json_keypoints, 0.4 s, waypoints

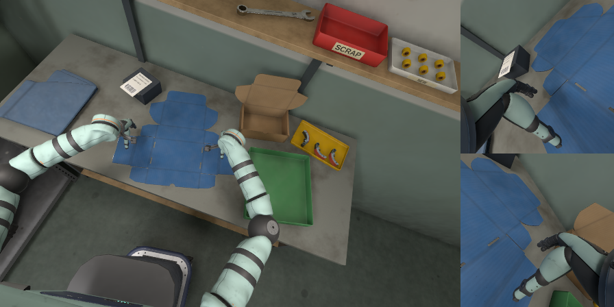R 652 -203 915, -12 -1 -99, 98 13 -12, 81, tips 13 -10 103, 18 89 104, 3 90 105. L 603 164 914, -12 -1 -99, -98 -12 12, 81, tips 13 10 103, 18 -89 104, 3 -90 105. Base. Camera 229 -187 1757, 43 -6 -90, 18 -97 15
{"right": {"points": [666.6, -201.5, 1034.1, 602.5, -209.9, 921.2, 701.4, -196.7, 908.8], "thumb": [12.6, -10.4, 103.3], "index": [17.8, 89.0, 104.3], "middle": [3.4, 89.6, 105.3]}, "left": {"points": [618.2, 165.2, 1033.6, 553.8, 157.7, 920.7, 652.9, 169.7, 908.2], "thumb": [12.7, 10.3, 103.3], "index": [17.8, -89.0, 104.3], "middle": [3.5, -89.5, 105.2]}, "base": [0.0, 0.0, 0.000]}

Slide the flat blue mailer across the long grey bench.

{"right": {"points": [661.7, -204.5, 984.9, 597.6, -212.9, 872.0, 696.5, -199.7, 859.7]}, "left": {"points": [613.4, 164.3, 983.8, 548.9, 156.7, 871.0, 648.0, 168.8, 858.4]}}
